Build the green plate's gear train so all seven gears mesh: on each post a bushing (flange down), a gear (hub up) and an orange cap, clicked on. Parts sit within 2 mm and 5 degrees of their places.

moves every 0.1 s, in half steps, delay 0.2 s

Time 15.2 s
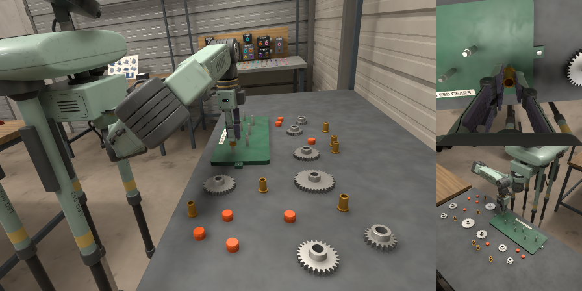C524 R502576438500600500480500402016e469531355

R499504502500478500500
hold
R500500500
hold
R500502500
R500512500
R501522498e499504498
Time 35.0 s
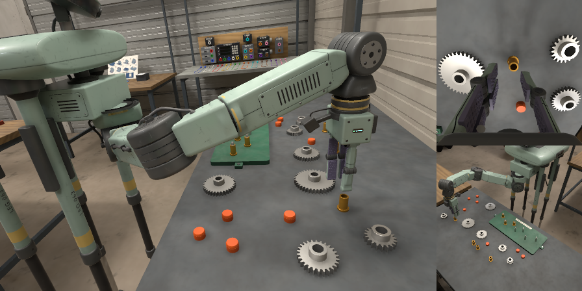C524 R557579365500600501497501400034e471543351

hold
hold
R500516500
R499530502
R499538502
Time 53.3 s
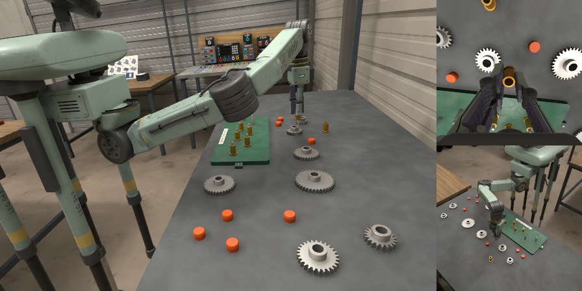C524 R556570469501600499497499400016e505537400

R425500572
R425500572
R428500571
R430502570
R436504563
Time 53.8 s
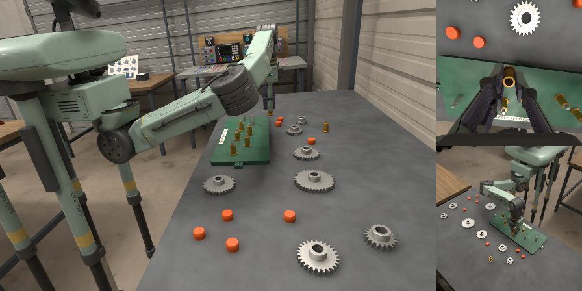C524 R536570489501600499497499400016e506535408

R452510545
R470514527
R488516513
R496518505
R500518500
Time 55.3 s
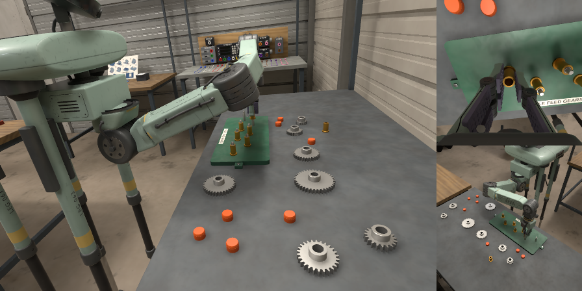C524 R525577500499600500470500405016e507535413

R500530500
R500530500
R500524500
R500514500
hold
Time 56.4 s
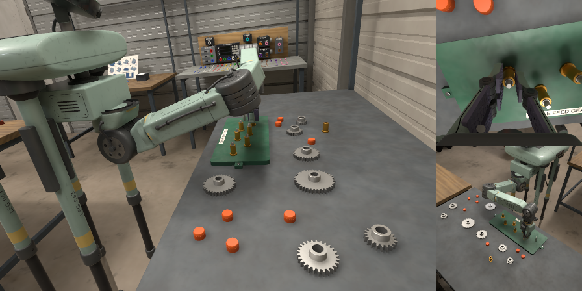C524 R525585500500600500469500405023e508538412

hold
R500490500500500500508
R500472500
R514458496
R538452484
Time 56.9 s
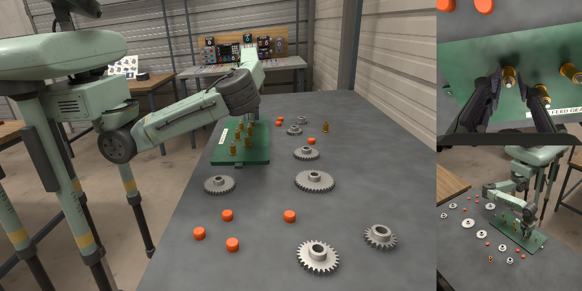C524 R525582500500600500470500405032e508537412

R564460472
R587478465
R599496460
R604502457
R601502458
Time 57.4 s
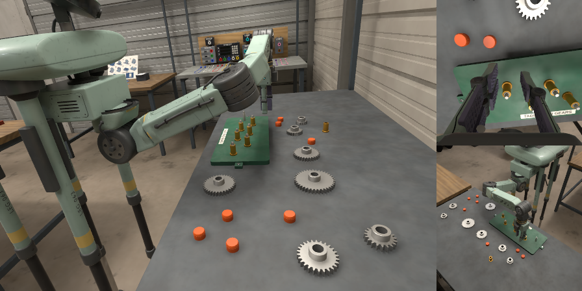C524 R543574492499600500470500405034e507535412

R599500460
R601500458
R601502458
R600506462
R595514465
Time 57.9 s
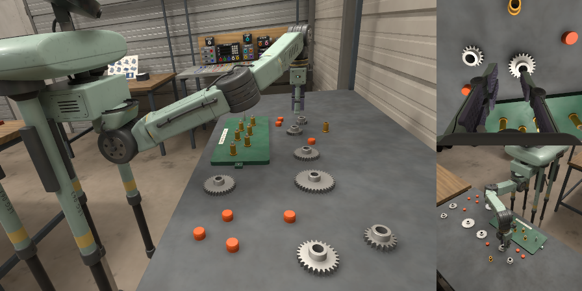C524 R570574480499600500469500405034e509538420

R577520470
R552524477
R530522490
R513512498
R504504501
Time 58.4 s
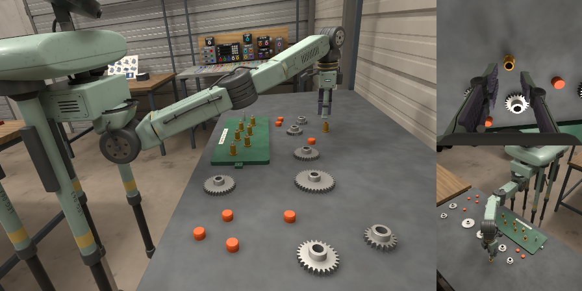C524 R588579473499600500469500405034e509541436

hold
hold
R502514501
R500528500
R500536500
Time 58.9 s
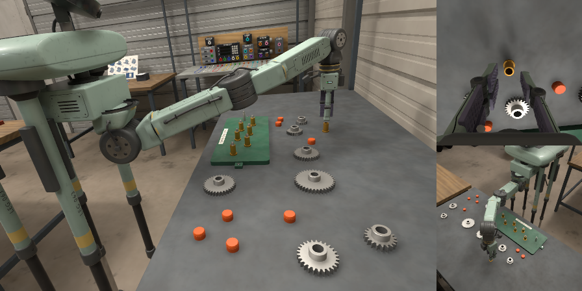C524 R588581473500600500470500405034e509542435

R500536500500500500474
R500526500
R501512498
R500502500
hold
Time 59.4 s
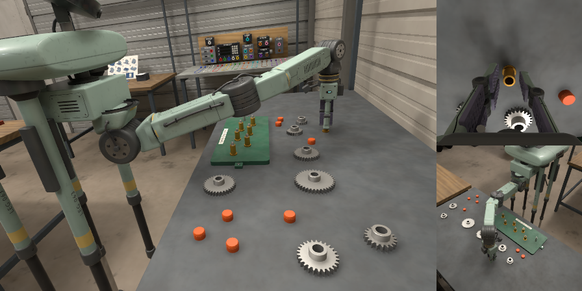C524 R588588473500600500470500405024e511545431

hold
hold
R500484500
R499466502
R490440507
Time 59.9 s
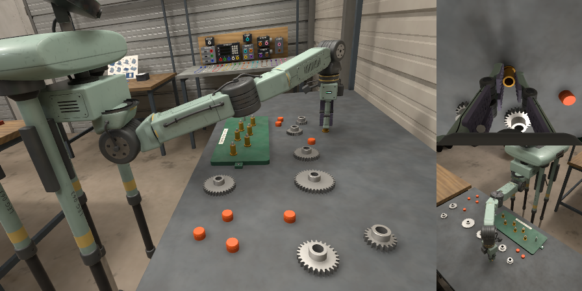C524 R588587473500600500470500405016e511545431

R475426516
R452434528
R430454540
R418476547
R412492554
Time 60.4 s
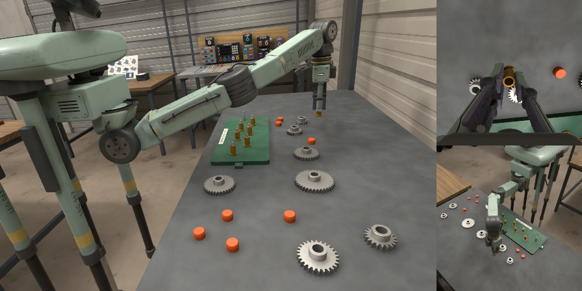C524 R579571479501600500470500405016e508537429

R411500556
R409502555
R410502553
R409500555
R411500556
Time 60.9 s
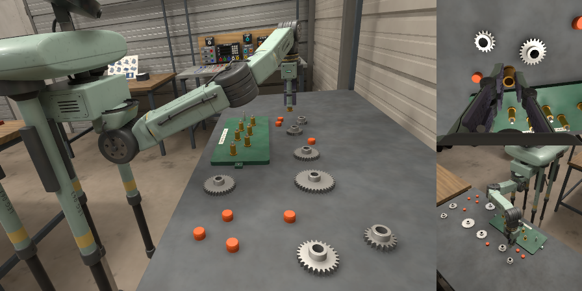C524 R555570494501600500470500405016e508535421

R409502557
R411500556
R412500554
R414502553
R422504548
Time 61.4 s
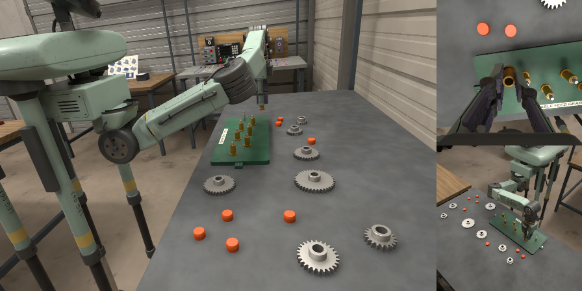C524 R531570509500600500470500405016e507532425

R442508535
R465514521
R485518508
R497518503
R499518502
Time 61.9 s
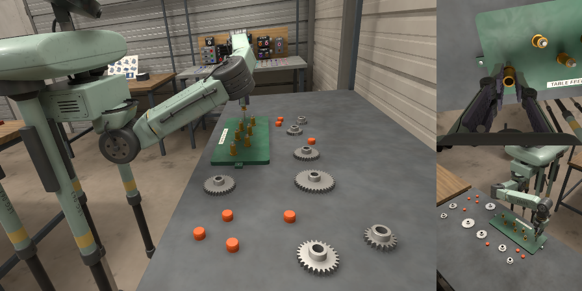C524 R517573517500600500470500405016e507532430

R500516500500498500500
R502510499500484500500
R502504499500470500500
R502506501500464500500
R502504501500466500500
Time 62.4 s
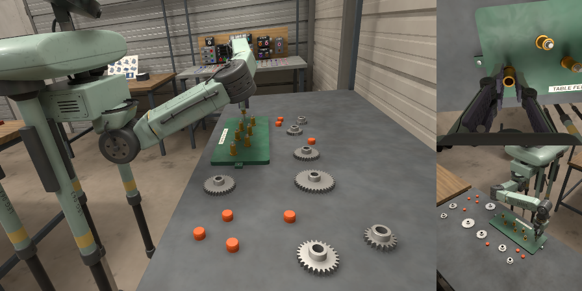C524 R518577517500600500481500402016e508535429

R502502501500480500500
hold
hold
R502512501
R500526500
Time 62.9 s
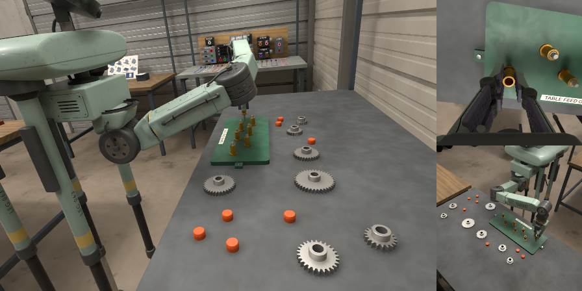C524 R518577517499600500497500400016e508536430

R500532500
R502532501
R502522501
R502514501
hold
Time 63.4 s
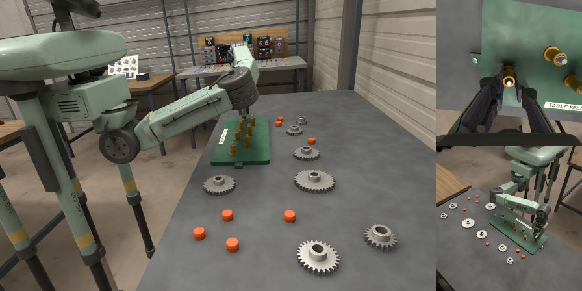C524 R518584517500600500497500400016e509539429

hold
R502502501500498500510
hold
hold
hold
R498496499500500500521
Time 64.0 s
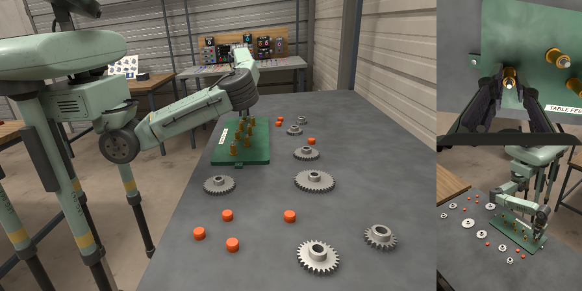C524 R518585517500600500497500400025e509540429

R498482499
R505464497
R529454492
R561454482
R586472475
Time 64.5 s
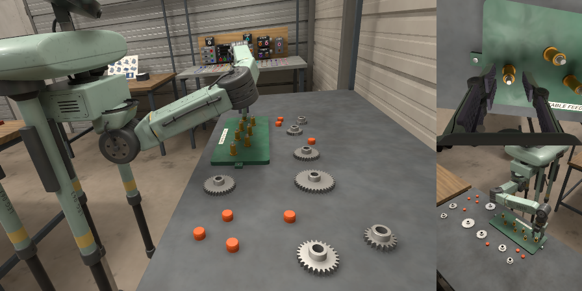C524 R519580517500600500498500400047e508537429

R602490469
R607500468
R609502467
R609502467
R607504468
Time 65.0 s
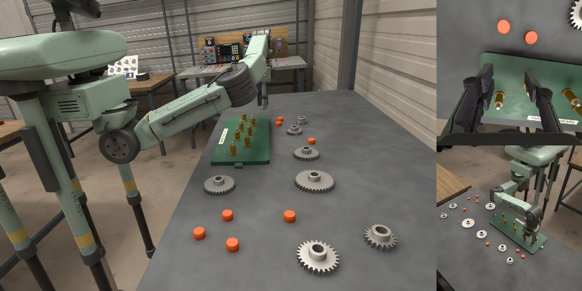C524 R544574509499600500497500400047e508537430

R604514469
R596524471
R568530482
R538532490
R515520498
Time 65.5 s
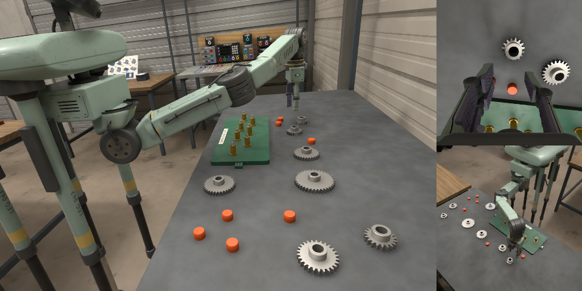C524 R571578500498600500497500400047e508541441

R506508500
hold
R500500500
R500502500
R498512499
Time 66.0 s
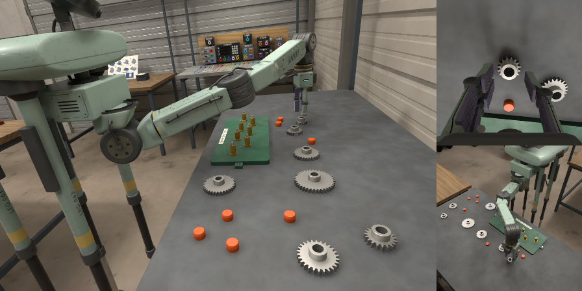C524 R574581500500600500498500400047e508542442

R498526501
R498534499
R498536499500500500472
R500524500
R502512501
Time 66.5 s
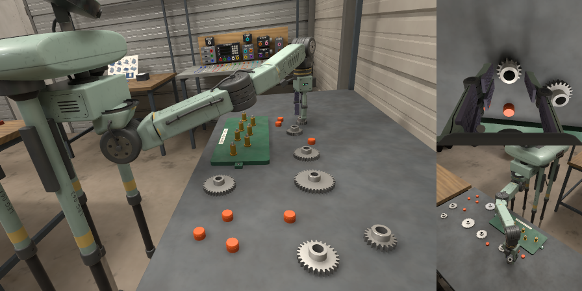C524 R574587499500600500497500400047e510545439

R499504502
hold
hold
R500486500
R498464499
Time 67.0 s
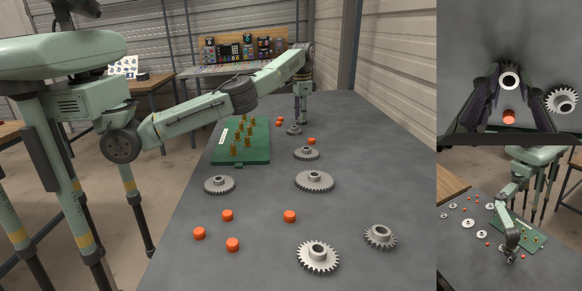C524 R574589499500600500497500400029e510546438

R486434498501500498500
R468418495
R441428489499500498500
R415452486497500497500
R399478482497500495500
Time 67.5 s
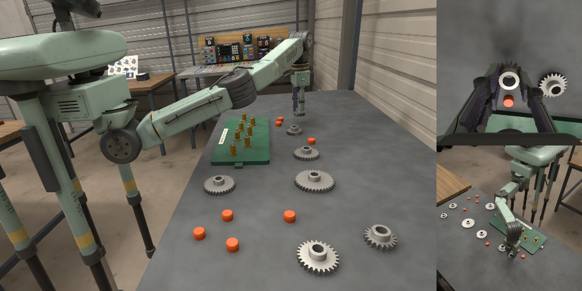C524 R569575499501600500497500400028e508538434

R395494481499500498500
R393500480499500498500
R393500482498500499500
R393500482496502499500
R395500482497502497500
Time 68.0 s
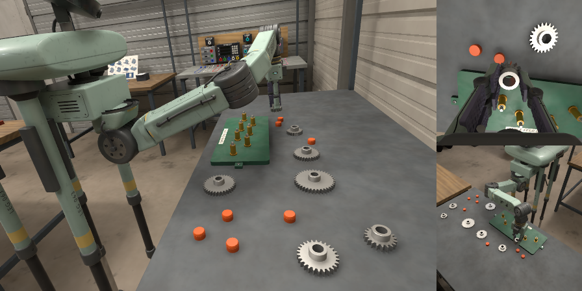C524 R542571494507600498498498400028e506533412

R395502482
R402504485500500500500
R429512488
R458518494
R482520499
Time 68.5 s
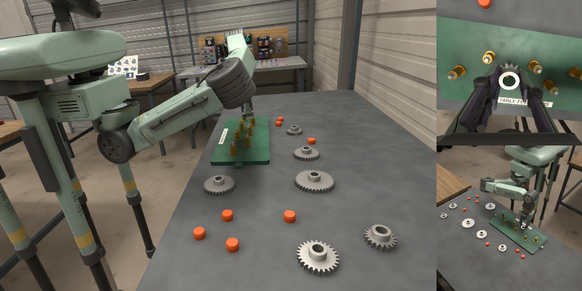C524 R514572490510599496497497400028e503530403

R494520500
R500516500
R502514499500502500500
R502508499500514500500
R502502499502526499500
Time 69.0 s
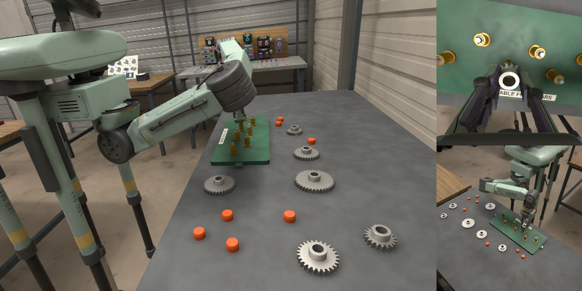C524 R511577489509600496497496400028e504532402

R502502499502534499500
R502504499502534499500
R502506499504534501500
R502508499505532504500
R504512499505520505500
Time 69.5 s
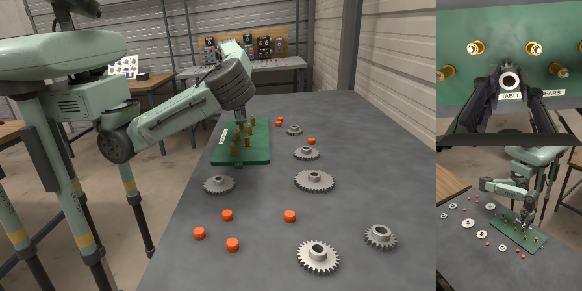C524 R511578489509600496471499404028e503530402

R502516499504508507500
R502512499
hold
R500500500
hold
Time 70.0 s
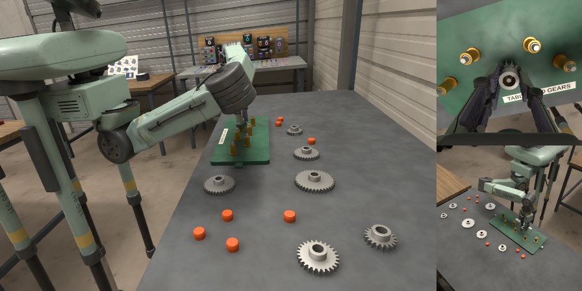C524 R512581489503600499459500409028e503532400

hold
R500506500501498502500
R500512500503498505500
R500516500502500507500
R500514500
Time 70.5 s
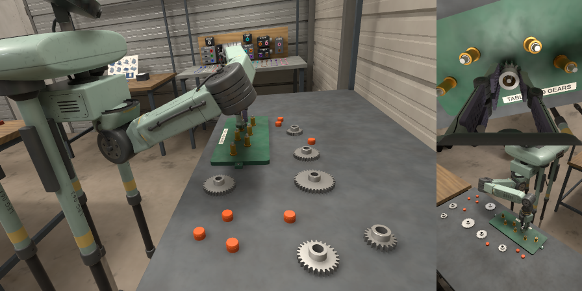C524 R512582489502600500460500408028e504534400

R499512502
R499508502
R500504500
hold
hold
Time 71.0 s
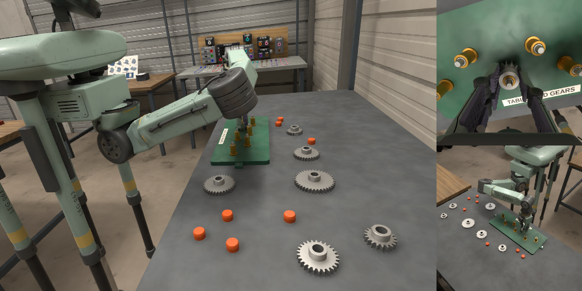C524 R512585489500600500459500409028e504535399

R500504500500500500510
hold
hold
hold
R500494500500500500509
R500480500
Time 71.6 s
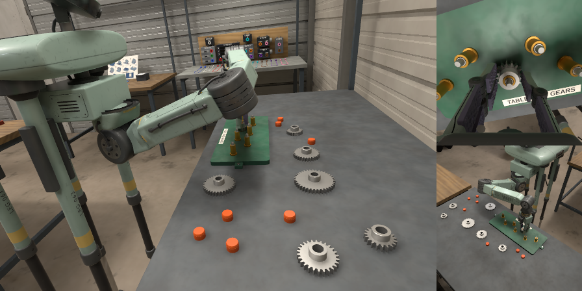C524 R512585489500600500459500409038e504535399

R507462490
R520450473
R537458452
R552478434
R562494422
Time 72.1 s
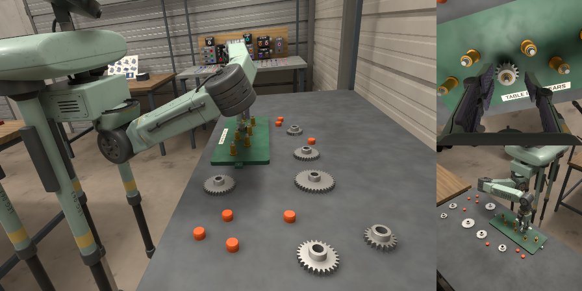C524 R515576485500600500460500409047e502532395

R565500417
R565500417
R565500419
R563500416
R563500418
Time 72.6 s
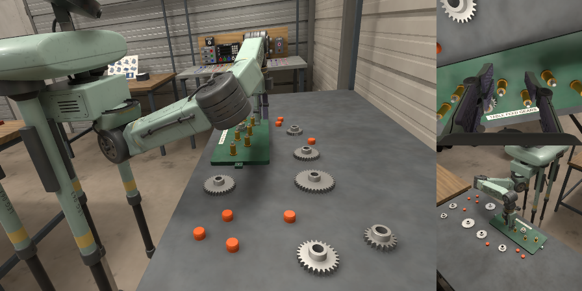C524 R532574463500600501459501409047e497537381

R565502417
R565504419e486500477
R562510420e479482479
R556518429e482488482
R546528442e492506485
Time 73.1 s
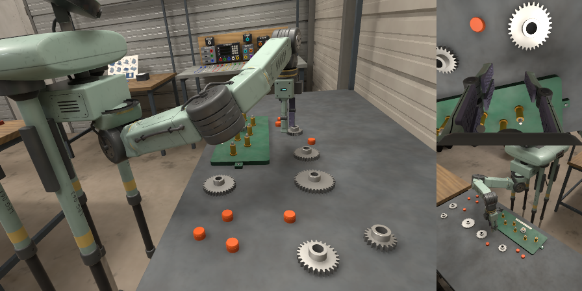C524 R549575441500600501459500409047e492538374

R526530466
R513524485
R503510497
hold
hold
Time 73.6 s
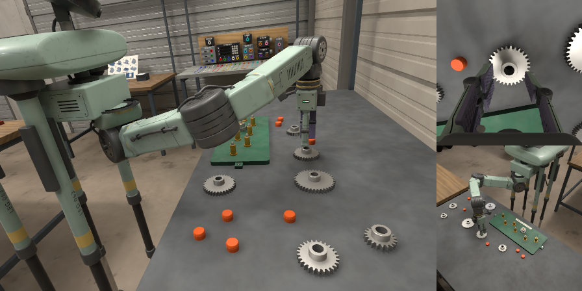C524 R557581430500600500459500409047e491540371

hold
R499512502
R500526500
R500536500
R500534500500500500472
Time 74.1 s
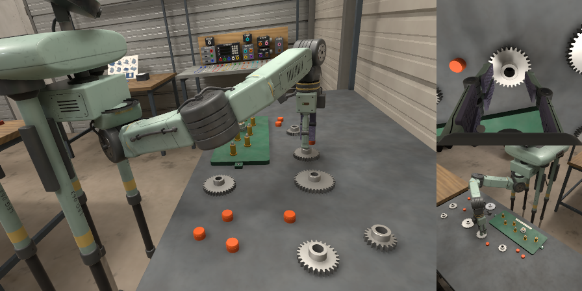C524 R557584430500600500459500409047e491541370

R500524500
R500512500
hold
hold
hold
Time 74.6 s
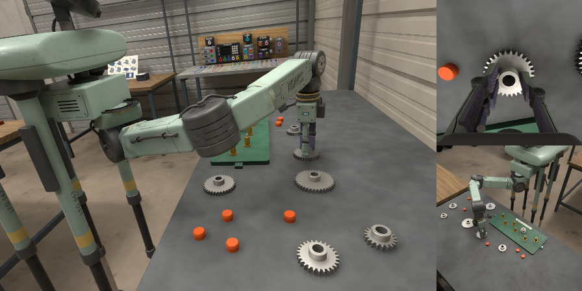C524 R557589430500600500459500409029e491544370

R500486500
R499466502
R493436510
R481416522
R463424542
